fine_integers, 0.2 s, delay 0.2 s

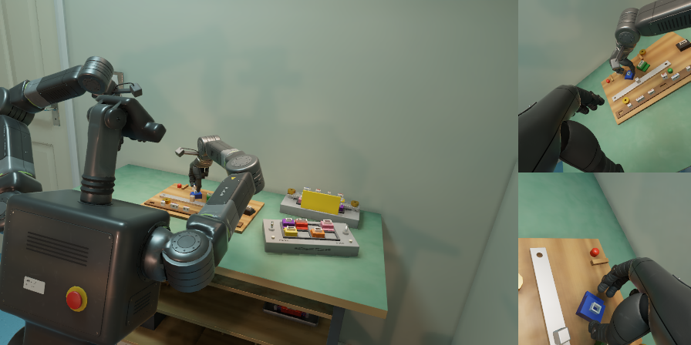R 693 63 63, -1 0 -100, 75 66 -1, 41, tips 14 19 124, 24 74 125, 6 75 125, -10 40 66, -21 39 59. L 387 127 301, 0 0 -100, -100 0 0, 96, tips 15 12 123, 21 -106 124, 4 -106 125, -13 -107 122, -28 -104 102. Base. Camera -458 -499 598, 91 25 -34, 29 -95 9
69341,6261,6251,-12854,-28560,130,4055,1443,1891,12402,2358,7399,12502,614,7493,12481,-967,4022,6555,-2138,3922,5919,38662,12733,30146,22209,-22183,-19,9600,1507,1200,12308,2108,-10566,12423,400,-10620,12530,-1253,-10688,12155,-2814,-10437,10222,0,0,0

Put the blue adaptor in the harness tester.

69534,6387,5683,-12812,-28647,33,4060,1453,1886,12402,2361,7452,12504,611,7487,12484,-967,4022,6568,-2116,3925,5923,38640,12600,30165,22209,-22192,-30,9600,1507,1200,12308,2108,-10566,12423,400,-10620,12530,-1253,-10688,12155,-2814,-10438,10222,5,-5,1
